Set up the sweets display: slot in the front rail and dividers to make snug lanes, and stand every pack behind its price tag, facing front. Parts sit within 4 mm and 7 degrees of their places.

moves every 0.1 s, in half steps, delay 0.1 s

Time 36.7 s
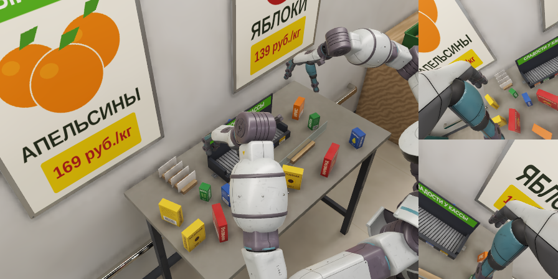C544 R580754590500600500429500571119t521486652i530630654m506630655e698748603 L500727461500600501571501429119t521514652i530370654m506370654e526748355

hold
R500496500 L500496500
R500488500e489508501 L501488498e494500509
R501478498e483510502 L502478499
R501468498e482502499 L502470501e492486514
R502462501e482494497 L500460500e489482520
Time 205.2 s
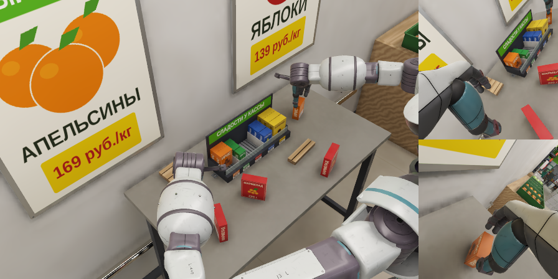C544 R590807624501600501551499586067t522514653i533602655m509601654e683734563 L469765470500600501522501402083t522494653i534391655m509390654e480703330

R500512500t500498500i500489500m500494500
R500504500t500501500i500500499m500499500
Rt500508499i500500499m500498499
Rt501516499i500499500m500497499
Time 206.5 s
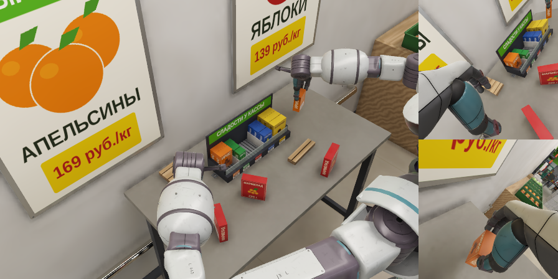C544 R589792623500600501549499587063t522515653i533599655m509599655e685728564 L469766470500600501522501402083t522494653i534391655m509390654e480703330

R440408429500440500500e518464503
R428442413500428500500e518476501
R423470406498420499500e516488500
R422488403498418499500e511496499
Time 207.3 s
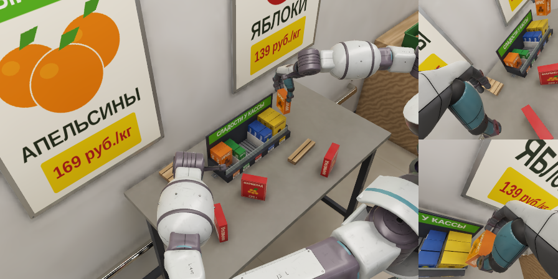C544 R562770591501600502457499591063t522515653i533599655m509599655e689720565 L469765470500600501522501402083t522494653i534391655m509390654e480703330

R419500405497418503500e476504504
R419502405497418503500e464506505
R419500405497418503500e453506504
R419498405498418501500e439504505
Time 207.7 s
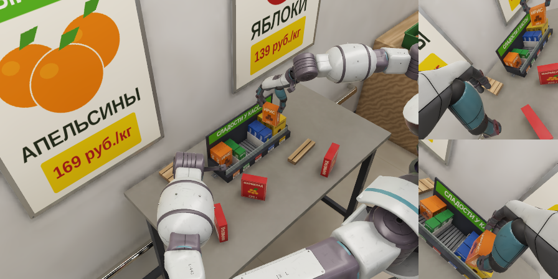C544 R546771571500600501415500553063t522515653i533599655m509599655e684720566 L470766470500600501522501402083t522494653i534391655m509390654e480704330

R419500405496418501500e427508504
R418504402496418501500e413512500
R417502404498418501500e402516495
R417514404498420501500e391524490
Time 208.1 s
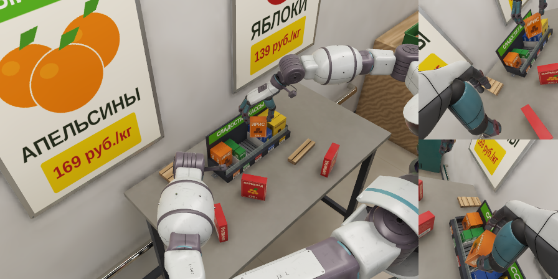C544 R531771552500600501400500499063t522515653i533599655m509599655e669721566 L470765470500600501522501402083t522494653i534391655m509390654e480703330

R419530405496420501500e378538483
R427554415496428501500e387548475
R443578433498444501500e406554471
R464586457500464500500e441550474
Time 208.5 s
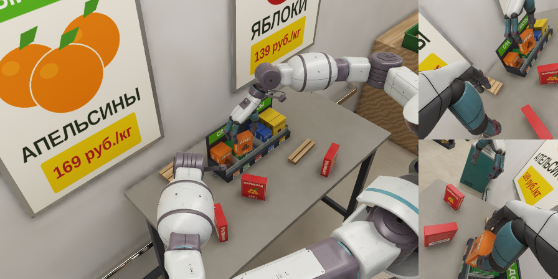C544 R515776533499600499415499447063t522515653i533599655m509599655e647728563 L469766470500600501522501402083t522494653i534391655m509390654e480703330

R487572480e471540484
R497538495499496502500e494520492
hold
hold
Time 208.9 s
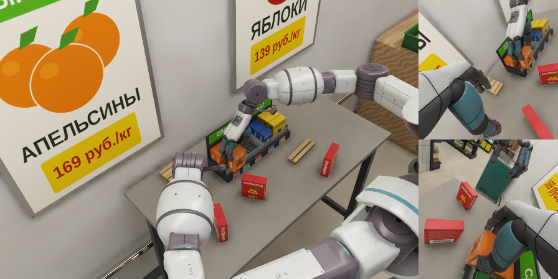C544 R510790528499600499425499434063t522515653i533599655m509599655e639736560 L469765470500600501522501402083t522494653i534391655m509390654e480703330

R500500500
hold
hold
hold
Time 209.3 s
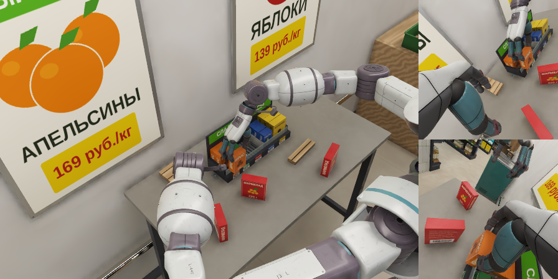C544 R510791528499600499425498434063t522515653i533599655m509599655e639736559 L469766470500600501522501402083t522494653i534391655m509390654e480703330

R484500514501500498500
R468500529503500497500
R457500538503500495500
R457504536503500495500
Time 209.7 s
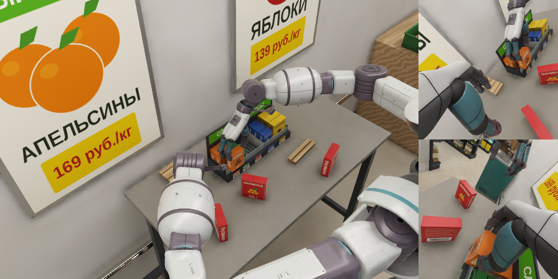C544 R507791531500600499425500434063t522515653i533599655m509599655e635736558 L470765470500600501522501402083t522494653i534391655m509390654e480703330

R472506522503500495500
R486508507505500497500
R497508497
R497508495
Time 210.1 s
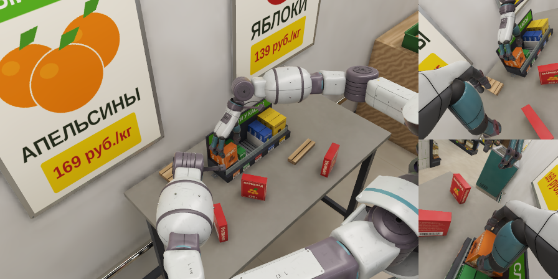C544 R501792536504600501425504434063t522515653i533599655m509599655e628735556 L469766470500600501522501402083t522494653i534391655m509390654e480703330

R502510501497500503500
R507516506494500507500
R511532507494500509500e526526503
R509544504494500507500e521528499
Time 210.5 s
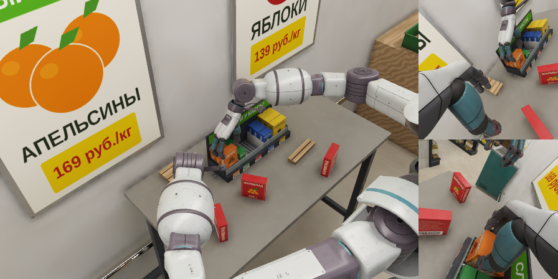C544 R502795536501600500425500434063t522515653i533599655m509599655e630738556 L469766470500600501522501402083t522494653i534391655m509390654e480703330

R506540502497500505500e511524497
R502528501e505518497
R501514498e501508498
Rt499515498i500493499m500492498
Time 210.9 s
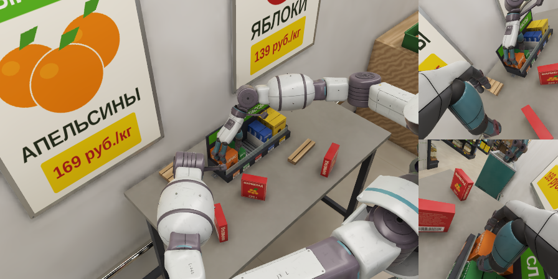C544 R503802536498600498425497434063t522515653i533599655m509599655e632742556 L469765470500600501522501402083t522494653i534391655m509390654e480703330

hold
hold
hold
Rt500508500i500497500m500496499
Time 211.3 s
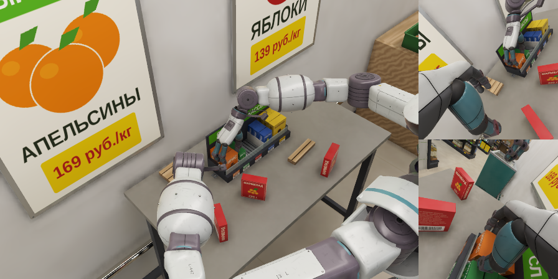C544 R503803536498600498425497434063t521515653i534598655m509599654e632742555 L469766470500600501522501402083t522494653i534391655m509390654e480703330

Rt501500500i500501500m500500501
Rt500499500m500501500
Ri500501500
Rt500499500i500501500m500501499
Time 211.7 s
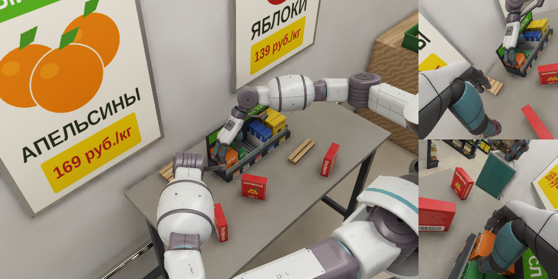C544 R503803536498600498425497434066t521513653i534600655m509600655e632742555 L469766470500600501522501402083t522494653i534391655m509390654e480703330

R500496500i500501500m500501500
R503486497500504500500t500495500i500505500m500505500
R507476489502510501500t500493500i500509500m500508500
R522470471504528499500t500491500i500511500m500510500
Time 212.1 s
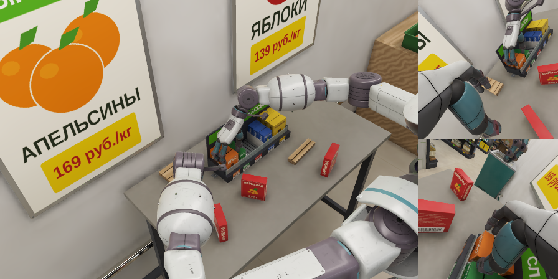C544 R503801536498600498424497435072t521510653i534603655m509603655e632742556 L469766470500600501522501402083t522494653i534391655m509390654e480703330

R538472448506544500500t500491500i500511500m500511500
R549478432506554500500t500490500i500511500m500511500e567494520
R548484428506556502500t500489500i500511500m500511500e557532504
R547492423506560502500t500489500i500510500m500511500e543574486
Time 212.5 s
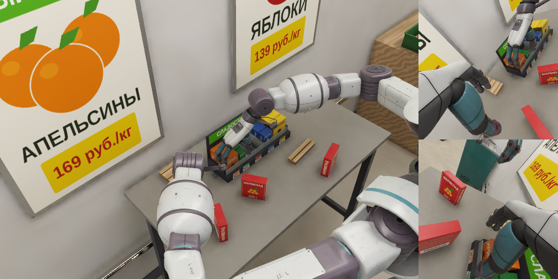C544 R510796525499600503408500461099t521498653i534618655m509617655e643738560 L470765470500600501522501402083t522494653i534391655m509390654e480703330

R550494420506566500500e527586476
R550494420508568500500e507570475
R548496426508564500500
R538502440506550500500
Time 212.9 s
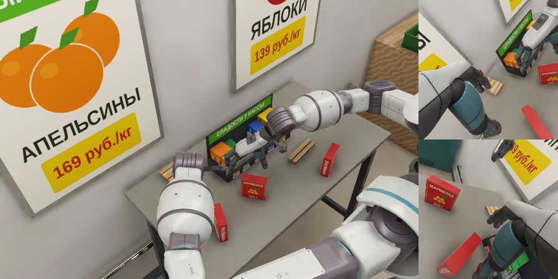C544 R520795510500600507400500505116t521489652i534626655m509626655e649752556 L469765470500600501522501402083t522494653i534391655m509390654e480703330

R525510459504534499500
R513512481504518499500
hold
hold
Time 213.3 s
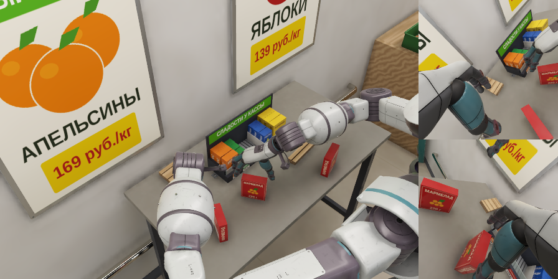C544 R525796503501600510403499526116t521489652i534626655m509626655e646758553 L469766470500600501522501402083t522494653i534391655m509390654e480703330

R500500500501500498500
R501500498
hold
R500504500t500504501i500499500m500499500
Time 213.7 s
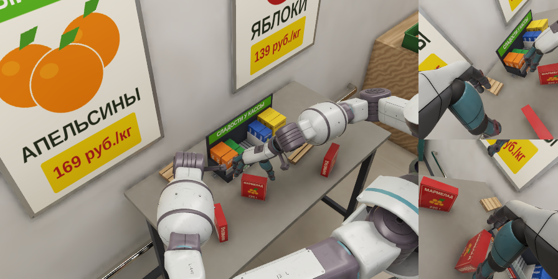C544 R525796503502599510404499526116t521489652i534626655m509626655e645758553 L469765470500600501522501402083t522494653i534391655m509390654e480703330

R499516502t500508501i500496500m500495500
R501532504500502500500t500511501i500493500m500492500
R501542502t500511500i500491500m500490500
R501540502t500510500i500490500m500489500
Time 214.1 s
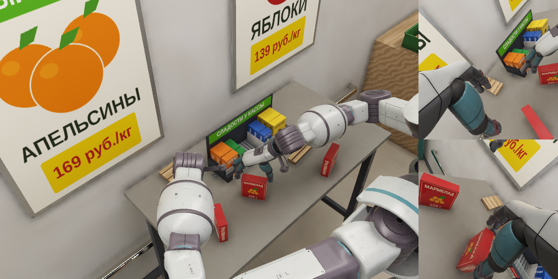C544 R525800503502599510404500527101t521499654i534619655m509620655e646760552 L469766470500600501522501402083t522494653i534391655m509390654e480703330

R500528500t500499500i500490500m500489500e505506497
R500516500t500502500i500501500m500499500
R500508500t501510501i499500500m500499500
Rt501518501i499499501m500499500
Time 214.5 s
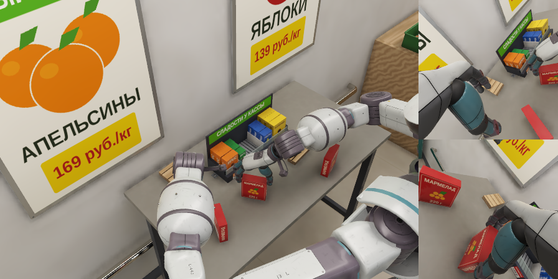C544 R525805503502599510404499527096t521498653i534615655m509614655e647762551 L469765470500600501522501402083t522494653i534391655m509390654e480703330

Rt501517501i499495501m500495500
Ri500493501m500493500
Ri500492501m500492500
hold
R499498502
R500490506500496500500
R502476515500490500500
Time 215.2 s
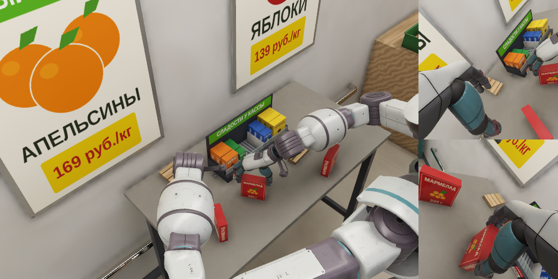C544 R525805503502599510404499527093t522502653i534616655m509616655e647762551 L469765470500600501522501402083t522494653i534391655m509390654e480703330

R510460542500474500500
R517454570498456499500
R524454597498442499500
R526456606498436499500
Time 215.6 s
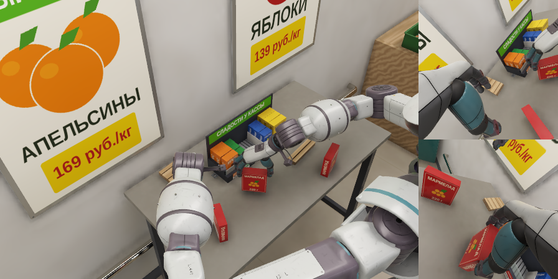C544 R527799511501599511401500510093t522502653i534616655m509616655e654755556 L469765470500600501522501402083t522494653i534391655m509390654e480703330

R524460607498436499500e566416534
R521464603498440501500e549424527
R519466600496442501500
R522472599496442499500
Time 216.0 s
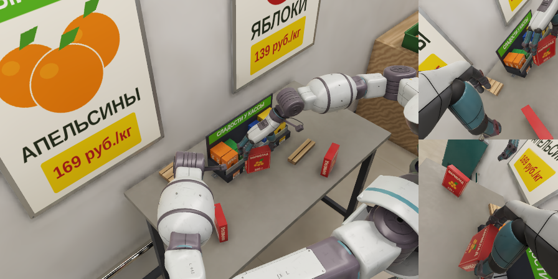C544 R532791531496599511405500467093t522502653i534616655m509616655e667739563 L470765470500600501522501402083t522494653i534391655m509390654e480703330

R519478587498448499500
R514490564498462499500
R507500535498478499500
R502500515500490500500
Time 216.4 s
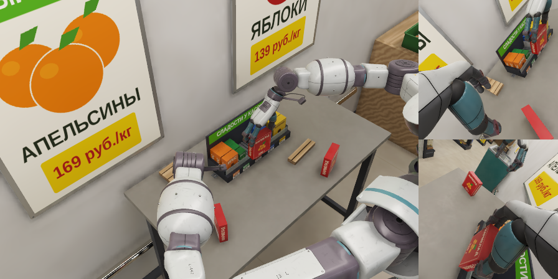C544 R536787549493599507424499436093t522502653i534616655m509616655e668736564 L470766470500600501522501402083t522494653i534391655m509390654e480704330

hold
R500500500t499514500i500493500
hold
hold
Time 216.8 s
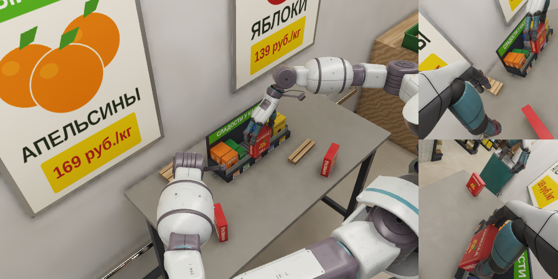C544 R536787550492599507425499434093t521502653i534616655m509616655e668736564 L469765470500600501522501402083t522494653i534391655m509390654e480703330

hold
R485500517
R470502538502500501500
R448502559e443496498
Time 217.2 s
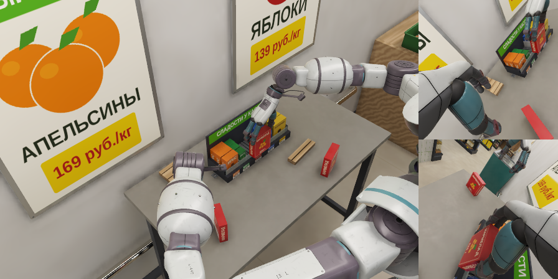C544 R535788551492599507425499434093t521502653i534616655m510616655e667736564 L470765470500600501522501402083t522494653i534391655m509390654e480703330

R436502570504500499500e427490495
R436504562505500497500e425490495
R452510543505500495500e437494494
R473512518505500495500
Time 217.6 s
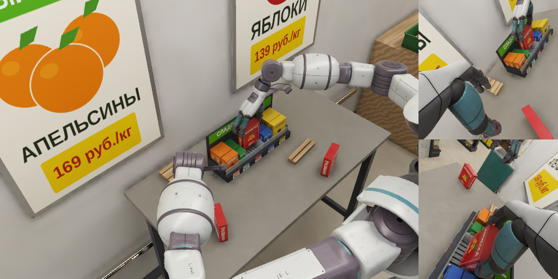C544 R523788564493599509425501434093t520502653i534615655m510616655e654735563 L469765470500600501522501402083t522494653i534391655m509390654e480703330

R486504505t501515501
R502508501499500504500
R511522505496500507500
R511536507496500507500
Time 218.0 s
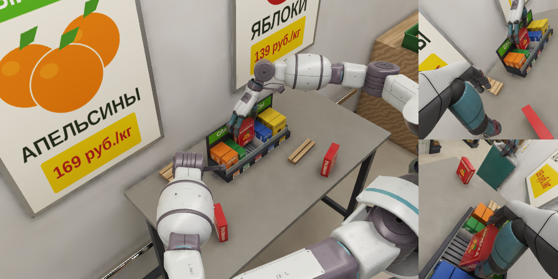C544 R520791566495599510425503433093t521502653i534616655m510616655e649736562 L469765470500600501522501402083t522494653i534391655m509390654e480703330

R507546506497500505500
R501544502
R500530500
hold
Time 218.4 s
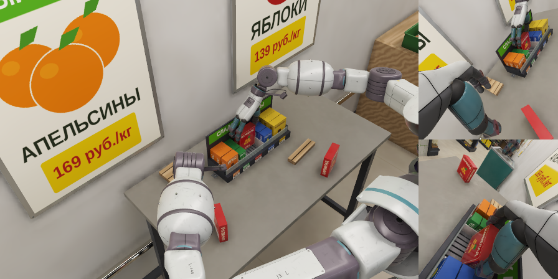C544 R521799567491599507425498433093t521502653i534616655m510616655e652741561 L469766470500600501522501402083t522494653i534391655m509390654e480703330

R502504499
hold
hold
hold
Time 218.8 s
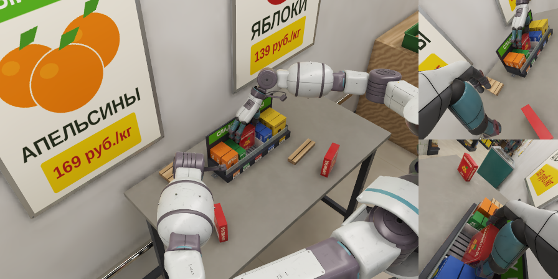C544 R521801567491599508425498433093t521502653i534616655m510616655e651742560 L469765470500600501522501402083t522494653i534391655m509390654e480703330

Rt501507501i500497501m499496500
Rt500499500i500499500m500499500
Ri500501500m500501500
hold
R499500502t500499500i500501500m500501500
R500496500i500501500m500501500
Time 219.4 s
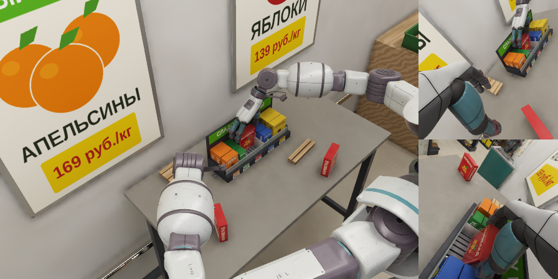C544 R521801567491599508425498433096t520500653i534617655m509617655e652742560 L469766470500600501522501402083t522494653i534391655m509390654e480703330

R502482499t500495500i500505500m500505500
R509466496t501492500i500507500m500509500e511478507
R537448487501496498500t501491500i499507500e536470513
R570442477499494498500m500504500e566470515
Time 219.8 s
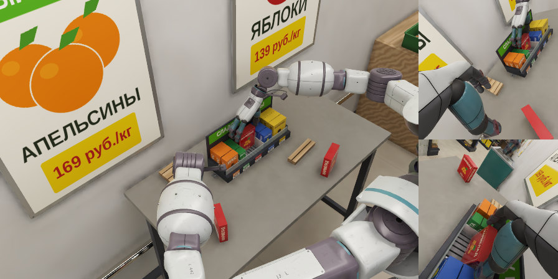C544 R522798567491599508425498433107t521495653i534623655m510622655e653741561 L469766470500600501522501402083t522494653i534391655m509390654e480703330

R603456463497490497500e594482512
R623468458495488497500e610484508
R632486454495488495500e615488501
R634498454495488495500e617492495
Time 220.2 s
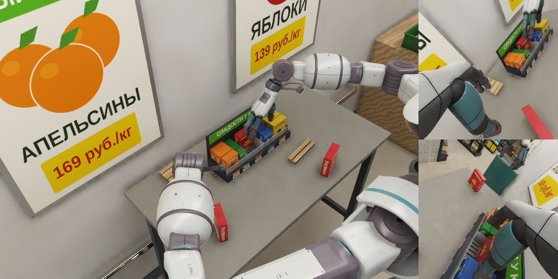C544 R543788559492599506430499428116t521490653i533626655m510626655e676735564 L469765470500600501522501402083t522494653i534391655m509390654e480703330

R632500452495486495500e615490488
R632500452494486492500e612486484
R632498452494486492500e611480479
R632500452495488495500e610478475
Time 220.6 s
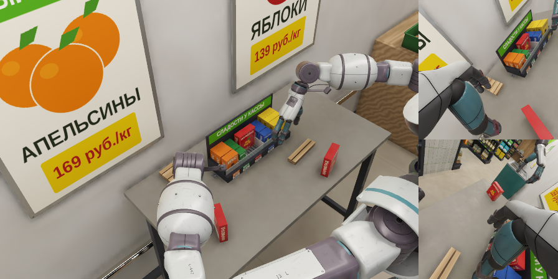C544 R566787551494600504436500423116t521490653i533626655m510626655e694733562 L469765470500600501522501402083t522494653i534391655m509390654e480703330

R632506452495488495500e611476469
R630510451493488494500e607474464
R621518457493488494500e594474463
R605534461495488495500
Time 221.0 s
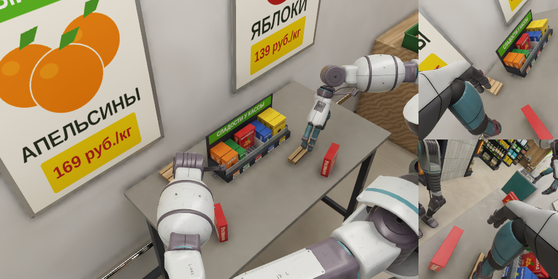C544 R593788541497600502442500418116t521490653i533626655m510626655e716728556 L470765470500600501522501402083t522494653i534391655m509390654e480703330

R571542475497492495500
R534538488
R509524498
hold
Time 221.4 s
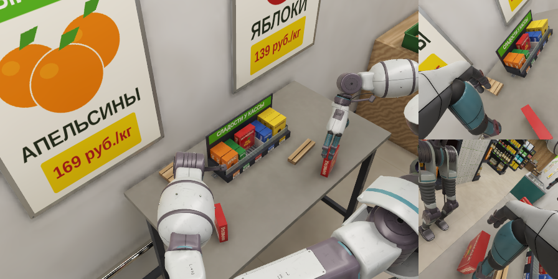C544 R608795536499600500447500415116t521490653i533626655m510626655e728726550 L470765470500600501522501402083t522494653i534391655m509390654e480703330

hold
hold
hold
R499516498t500504500i500497500m500497500
